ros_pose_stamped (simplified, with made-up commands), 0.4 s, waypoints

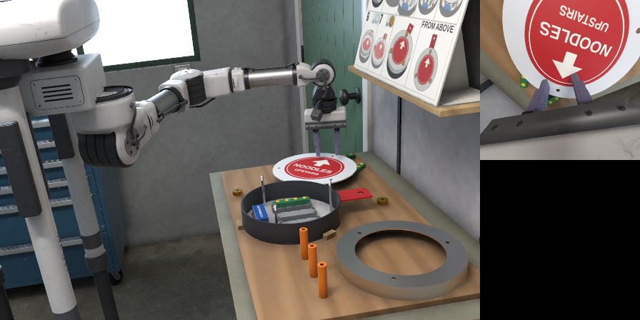R 782 263 72, 3 1 -100, -95 30 -2, 42. Base. Camera 426 -1020 564, 8 93 -35, 99 -12 -10
pose: {position: {x: 0.7822, y: 0.2630, z: 0.0721}, orientation: {x: -0.592, y: 0.806, z: -0.005, w: 0.013}}
gripper: {position: 0.0419}
base: {forward: 0.0000, left: 0.0000, turn_left: 0.000}

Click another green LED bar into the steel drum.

pose: {position: {x: 0.8051, y: 0.2887, z: 0.0723}, orientation: {x: -0.875, y: 0.480, z: -0.059, w: 0.032}}
gripper: {position: 0.0237}
base: {forward: -0.0001, left: -0.0002, turn_left: 0.000}
